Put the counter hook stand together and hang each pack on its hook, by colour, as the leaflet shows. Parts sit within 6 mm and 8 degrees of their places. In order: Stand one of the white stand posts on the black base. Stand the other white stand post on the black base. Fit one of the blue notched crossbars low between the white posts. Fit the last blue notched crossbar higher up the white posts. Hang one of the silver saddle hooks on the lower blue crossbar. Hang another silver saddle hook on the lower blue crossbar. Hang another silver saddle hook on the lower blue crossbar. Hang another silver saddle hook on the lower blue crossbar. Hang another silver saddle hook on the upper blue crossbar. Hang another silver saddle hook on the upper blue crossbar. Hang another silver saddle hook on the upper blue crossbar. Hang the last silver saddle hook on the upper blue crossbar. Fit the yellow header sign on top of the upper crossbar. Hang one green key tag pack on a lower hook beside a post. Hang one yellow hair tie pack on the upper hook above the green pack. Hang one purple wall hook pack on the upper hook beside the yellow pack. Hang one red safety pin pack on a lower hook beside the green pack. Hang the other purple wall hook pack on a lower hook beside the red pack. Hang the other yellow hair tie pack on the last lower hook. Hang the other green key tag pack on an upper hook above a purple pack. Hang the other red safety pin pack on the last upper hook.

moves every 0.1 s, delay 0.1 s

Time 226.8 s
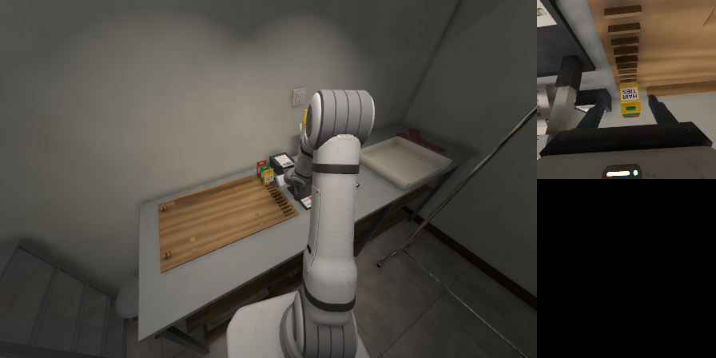C541 R508649421467572562411498455078e528530330 E486541

R482517532501500499500
R490516523
R495511513
R499505506
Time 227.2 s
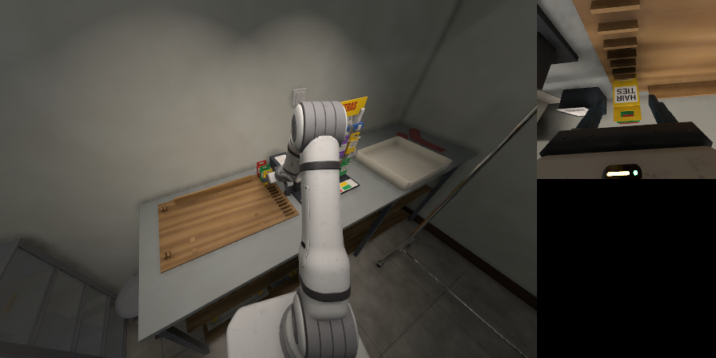C541 R501655433468571562411500455078e523538340 E486541

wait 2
R500499499
R500500500
R498504504
R496509508499500500490
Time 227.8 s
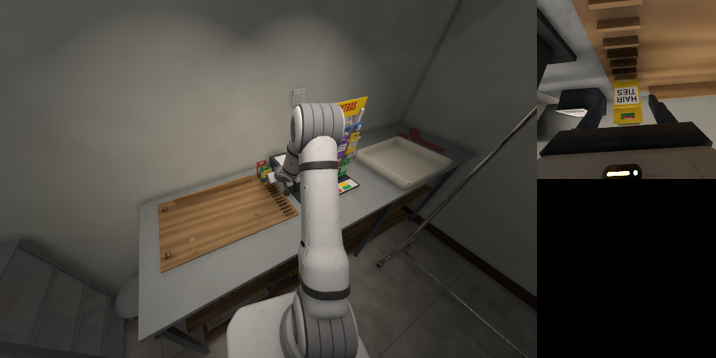C541 R501656434468571563411500455078e523540342 E486541

R494514512
R493515514
R494513512
R496508508
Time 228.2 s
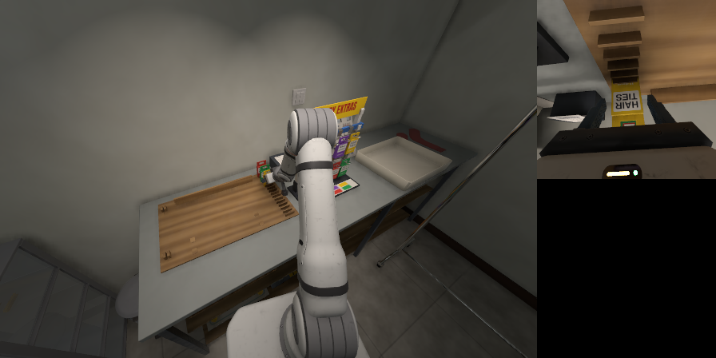C541 R499660438468572562411499455073e522544347 E486541

hold
R500500501
R500500500500500500486
hold
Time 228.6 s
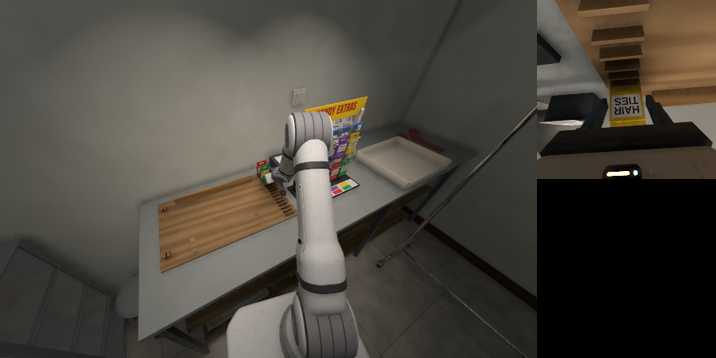C541 R497663441468572562411499455068e521547349 E486541

hold
hold
hold
R500495499
R501486499
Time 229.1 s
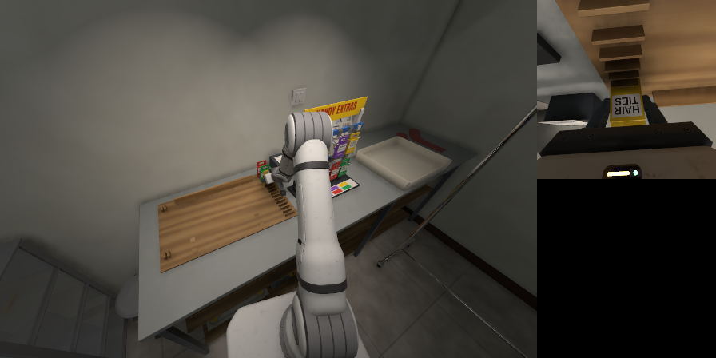C541 R497664441468572562411499455057e521547349 E486541

R502479496
R504477491
R510479479500499500500
R518479466500498500500
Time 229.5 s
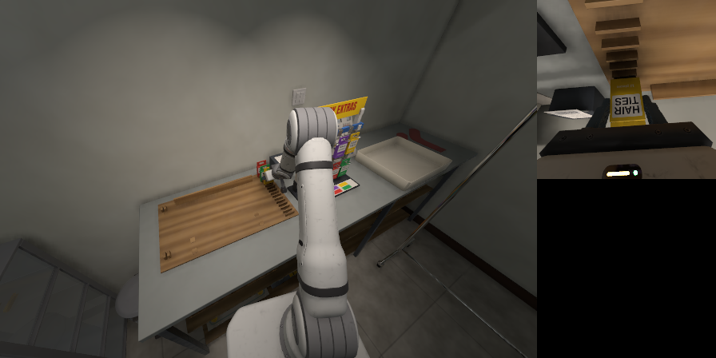C541 R498657439468572562411499455057e522542344 E486541

R526481457500498501500
R530483455500498501500
R534487456
R538490458
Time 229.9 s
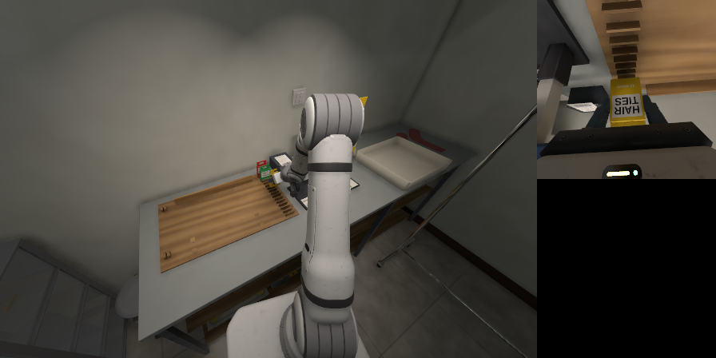C541 R506649425466571562412499453057e528532332 E486541

R542492461499499500500
R546494465
R549496470
R552498475500501500500
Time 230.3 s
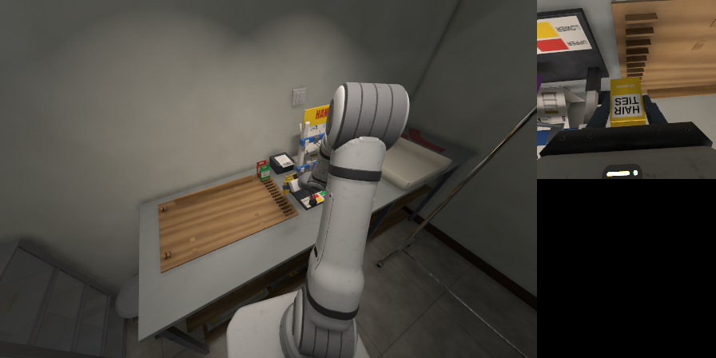C541 R525645407465571561412499452057e536525320 E486541

R555500482
R557503490
R554506502499501500500
R547509515500501499500
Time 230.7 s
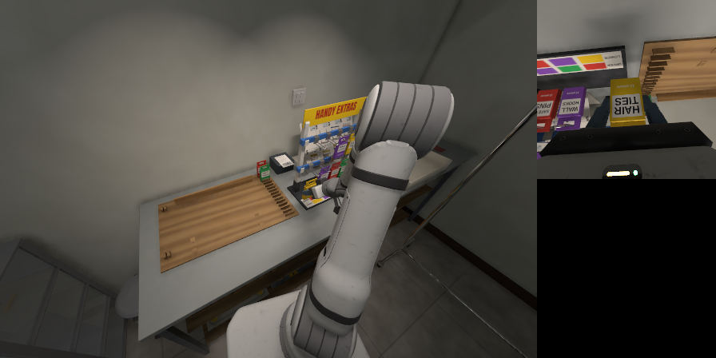C541 R547644399465571561412498452057e546525316 E486541

R530509523
R512508527500499499500
R499505525
R494503520
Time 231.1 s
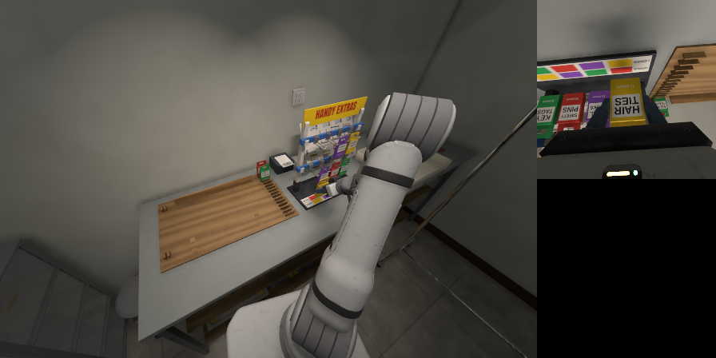C541 R560648407466571561412499452057e554531323 E486541

R495501512
R497500505
hold
hold
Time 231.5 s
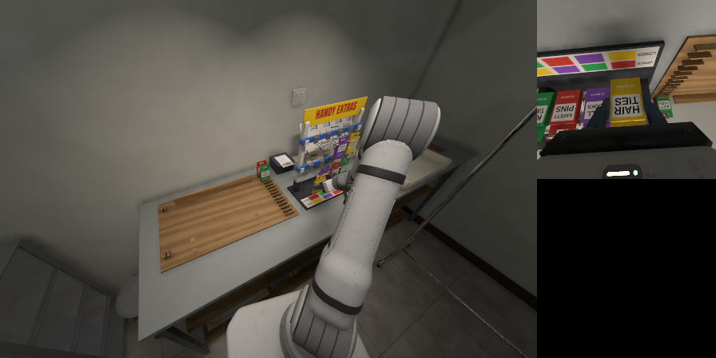C541 R559649413466572561412499452057e553533327 E486541

hold
R500500501
R499500503
R498501505
R498501505499500499500
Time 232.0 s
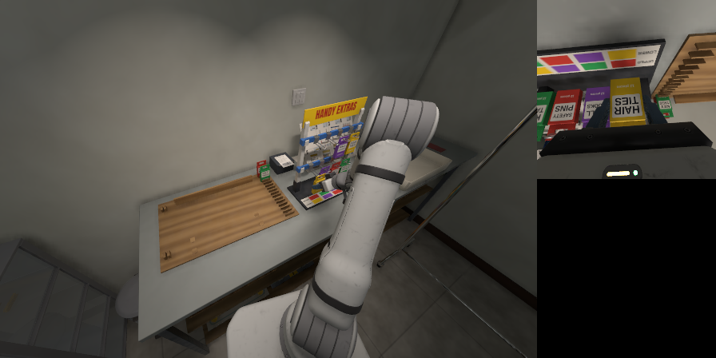C541 R558649414466572561412499452057e553533327 E486541

R498500505
R497499505
R497500505
R497501505
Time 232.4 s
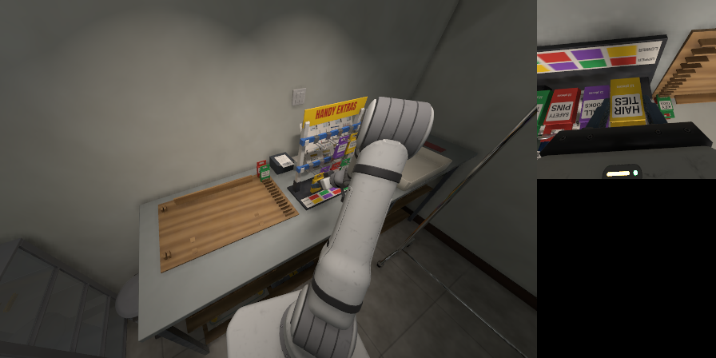C541 R557649416467572560412499452057e552533328 E486541

R497501505
R497501505
R497501504
R497501504
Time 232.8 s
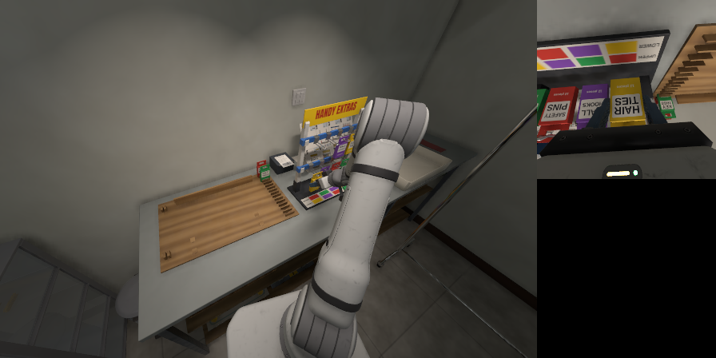C541 R556650418467572560412500452057e552534330 E486541

R497500505
R497500505
R497500505
R497500505
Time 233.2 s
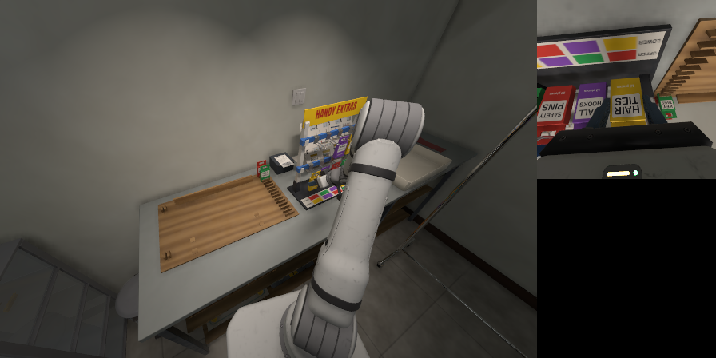C541 R555650420467572560412499452057e551535331 E486541

R497500505
R497500505
R498501504
R499503503
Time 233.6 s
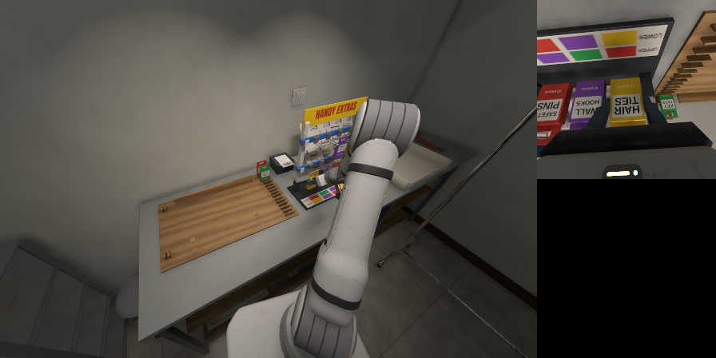C541 R553650422467572560412500452057e551536332 E486541

hold
R500501501
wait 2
R500500500500500500504
hold
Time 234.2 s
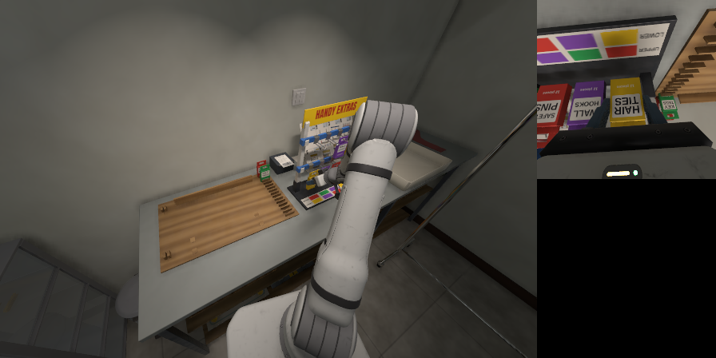C541 R553651423467572560412500452057e551536333 E486541

hold
R502495496
R505489491
R507485486
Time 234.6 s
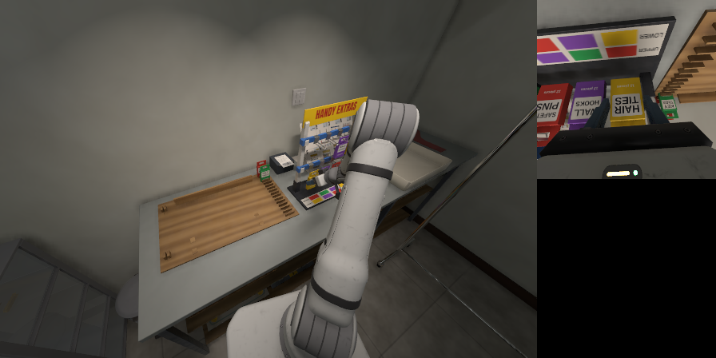C541 R553651422467572560412500452061e551536332 E486541

R507483485
R504487481498502503500
R499493474496504505517
R485499471495504506500
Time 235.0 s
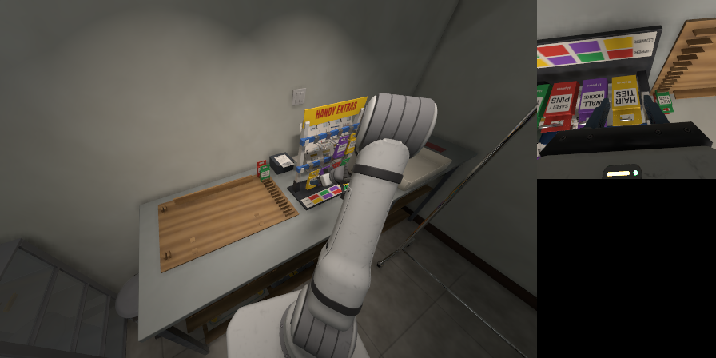C541 R556644415466573560411496454061e551531326 E486541

R469503472495503506500
R456506480497501504500
R449507491500499502500
R446507504502498500500
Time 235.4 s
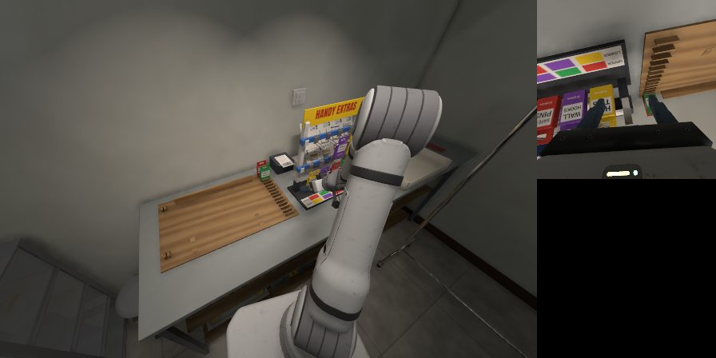C541 R545645405464573558410489458078e546527321 E486541

R446506514503498499500
R449504522504498498500
R452504528505498498500
R456504534505499498500
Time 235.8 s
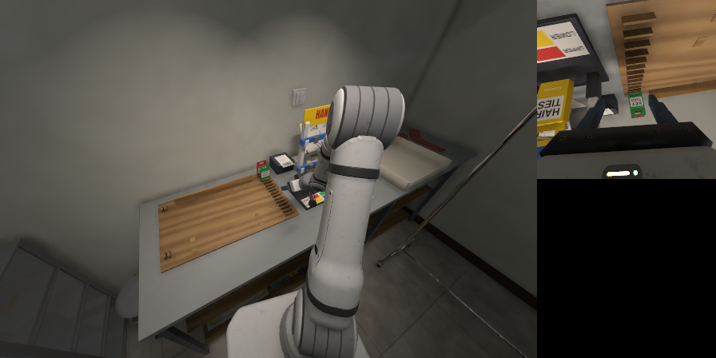C541 R521648411463571560411492455078e536528325 E486541

R460504538506499498500
R465505542506500499500
R469507545505501499500
R475510545504502500500
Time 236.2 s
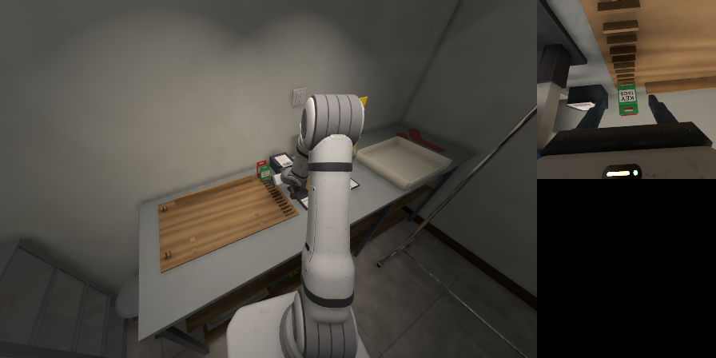C541 R504650427465567565411498454078e527533334 E486541

R480513541
R487513530
R492511519
R497506509
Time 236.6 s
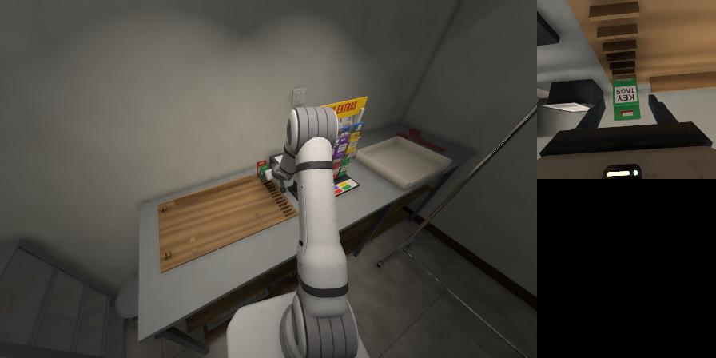C541 R496656442465566567411499455078e522543345 E486541

R500502504
R501500501
hold
hold
hold
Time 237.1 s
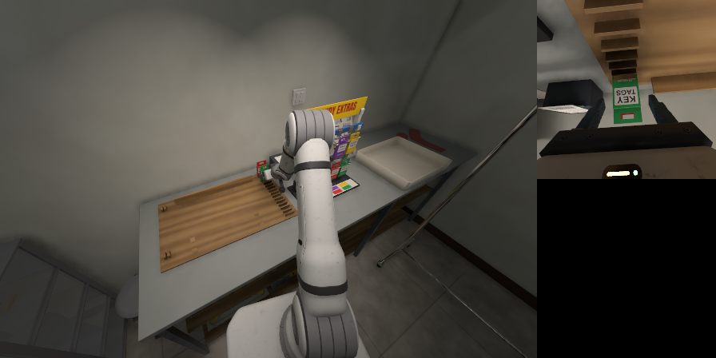C541 R496657443466566567411499455078e521545347 E486541

R498503504501500500500
R496508509501500500490
R494513514
R493514515
R493512512
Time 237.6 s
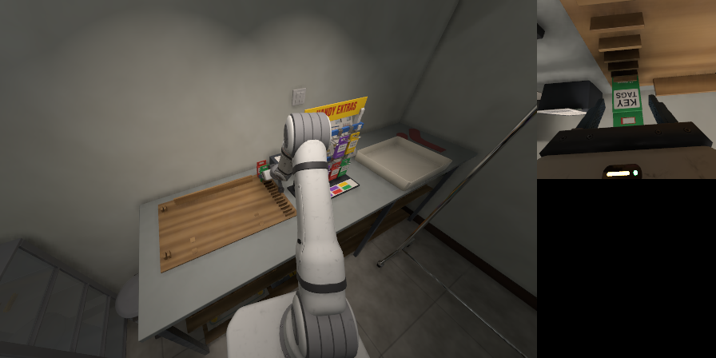C541 R494660447466565568411500455074e520548350 E486541

R495508509
R498503505
hold
hold
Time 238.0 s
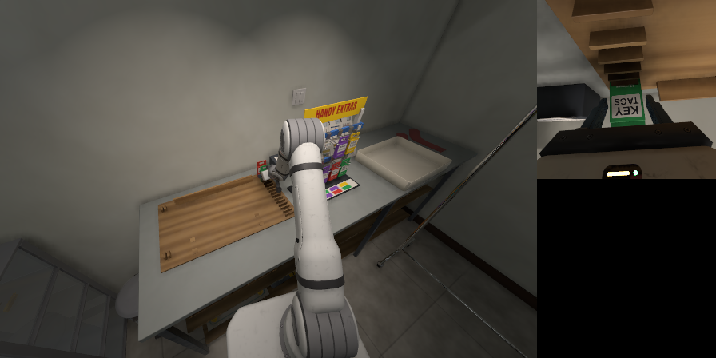C541 R492664451466565568411500455068e519553354 E486541

R500499500500500500486
hold
hold
hold
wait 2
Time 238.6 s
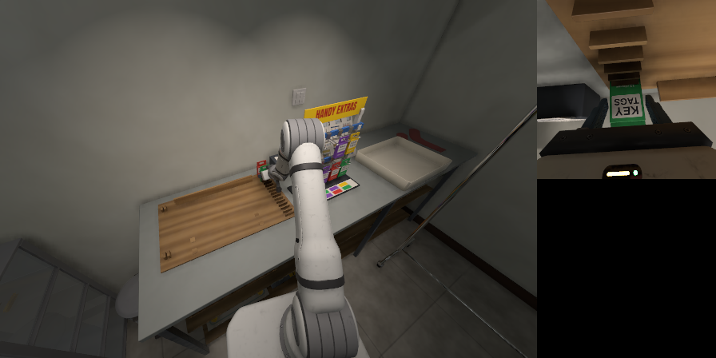C541 R492664451466565568411500455062e519552354 E486541

hold
hold
R500495499
R500487499
R500475498
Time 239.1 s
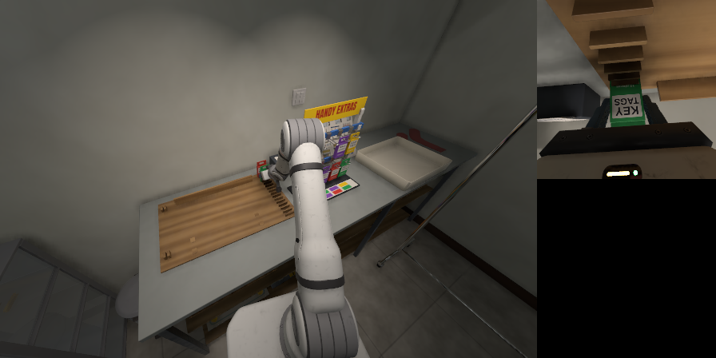C541 R492663451466565568411500455057e519552353 E486541

R499464495500499501500
R500456486500498504500
R503453475501497506500
R508457465501497507500
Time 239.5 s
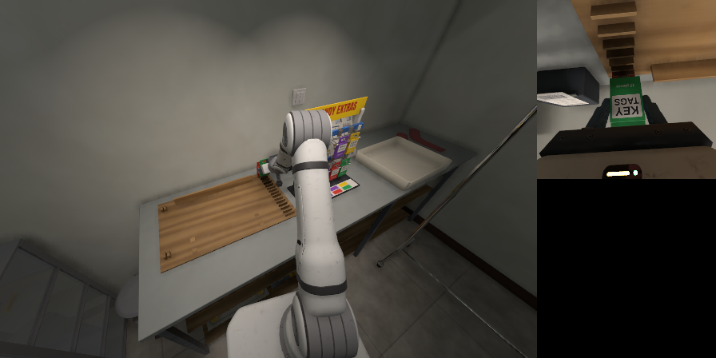C541 R492650448463564567411498454057e520544346 E486541

R514463459501496507500
R521470457501496506500
R529475458500497504500
R534479459500498502500
